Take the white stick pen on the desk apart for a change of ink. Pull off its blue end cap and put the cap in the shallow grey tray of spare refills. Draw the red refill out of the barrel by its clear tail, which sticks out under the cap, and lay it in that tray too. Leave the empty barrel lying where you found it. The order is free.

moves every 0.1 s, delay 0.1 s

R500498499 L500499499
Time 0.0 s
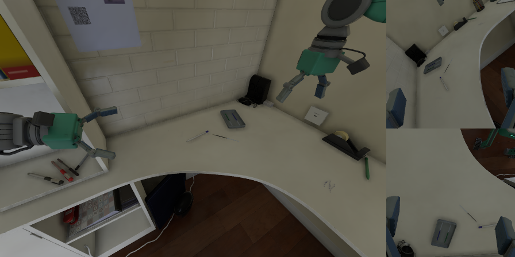C539 R581549348500600500402500480116e634490281 L448559323591527532520539410116e354504246

B501496503
B504485511
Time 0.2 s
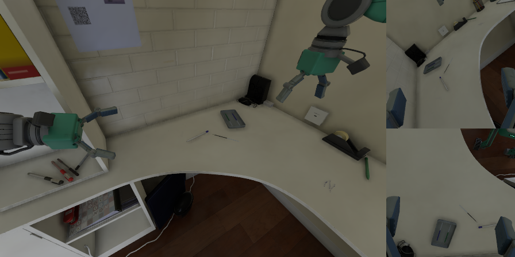C539 R581549348500600500402500480116e634490281 L448559323591527532520539410116e354504246

B509470521
B513457529
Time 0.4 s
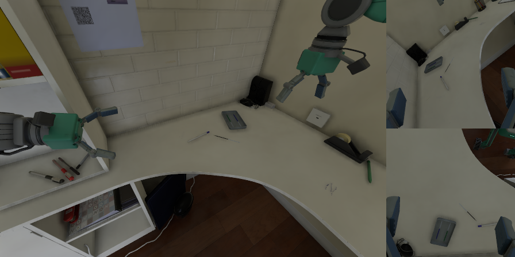C539 R582548348501600500402501480116e637490282 L449560323591526532520539410116e357504247

B516447536
B518442540
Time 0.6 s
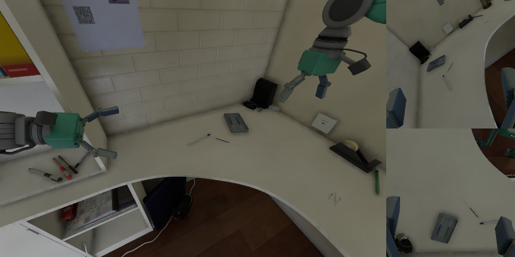C539 R583548348501600500402501480116e635490279 L450560323591526532520539410116e355504248

R503500499 B518443540
B516449537
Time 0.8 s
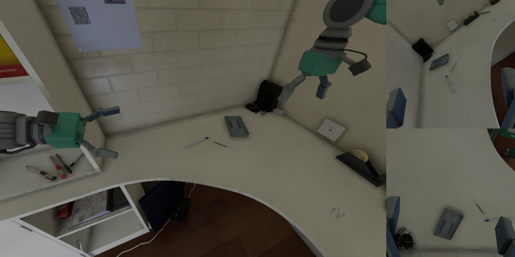C539 R583549348500600500402500481116e633490278 L450559323591527532520539410116e353504248

B513459531
B509471522
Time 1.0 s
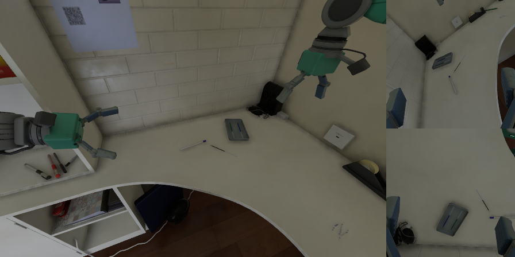C539 R581549348499600500402499480116e631490278 L448559323591527531520539410116e351504247

B505486511
hold
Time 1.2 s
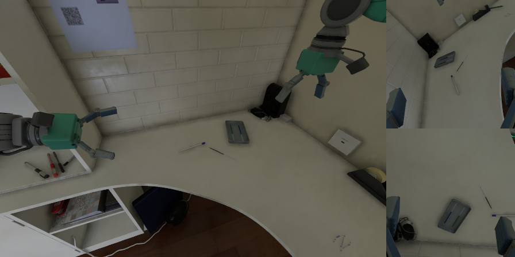C539 R579549348499600500402499480116e630489280 L447559322591527532520539410116e351504244

hold
hold
